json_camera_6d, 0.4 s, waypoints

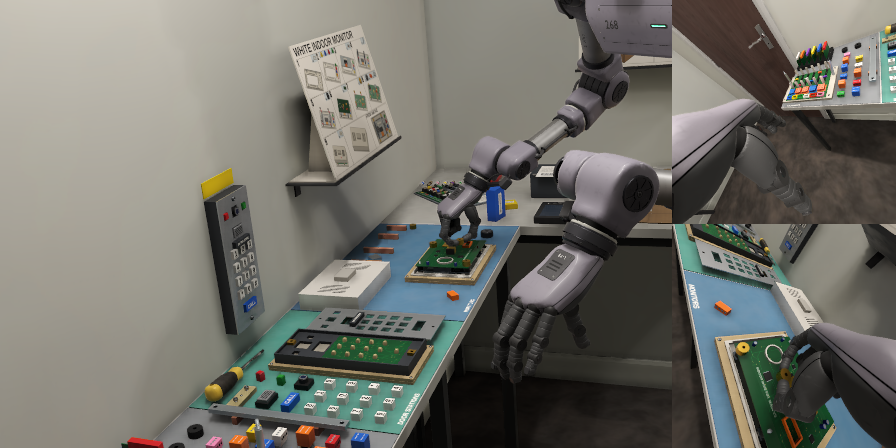R 288 48 1887, 11 95 31, -95 19 -23, 4, tips 15 32 108, 22 58 110, 5 45 63, -12 42 56, -28 39 51. L 257 159 1004, 11 95 30, 93 -21 31, 96, tips 15 12 123, 26 -105 124, 5 -106 125, -16 -106 122, -40 -102 103. Base. Camera 706, -11 -95 -30
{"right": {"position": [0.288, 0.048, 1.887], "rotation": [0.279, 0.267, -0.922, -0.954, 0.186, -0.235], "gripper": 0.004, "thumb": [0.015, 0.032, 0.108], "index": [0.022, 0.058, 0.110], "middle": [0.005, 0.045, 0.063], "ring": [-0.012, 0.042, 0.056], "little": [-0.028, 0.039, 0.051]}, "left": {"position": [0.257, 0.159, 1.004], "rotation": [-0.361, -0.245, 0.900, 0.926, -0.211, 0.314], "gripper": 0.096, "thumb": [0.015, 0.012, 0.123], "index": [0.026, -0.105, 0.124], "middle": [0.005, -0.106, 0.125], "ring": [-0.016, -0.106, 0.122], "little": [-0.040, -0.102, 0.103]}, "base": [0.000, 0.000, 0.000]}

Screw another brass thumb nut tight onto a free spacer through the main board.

{"right": {"position": [0.309, 0.037, 1.900], "rotation": [0.549, 0.193, -0.813, -0.828, 0.254, -0.499], "gripper": 0.000, "thumb": [0.017, 0.040, 0.105], "index": [0.021, 0.049, 0.105], "middle": [0.005, 0.045, 0.063], "ring": [-0.012, 0.042, 0.056], "little": [-0.027, 0.039, 0.051]}, "left": {"position": [0.257, 0.159, 1.004], "rotation": [-0.361, -0.244, 0.900, 0.926, -0.210, 0.315], "gripper": 0.096, "thumb": [0.015, 0.012, 0.123], "index": [0.026, -0.105, 0.124], "middle": [0.005, -0.106, 0.125], "ring": [-0.016, -0.106, 0.122], "little": [-0.040, -0.102, 0.103]}, "base": [0.000, 0.000, 0.000]}
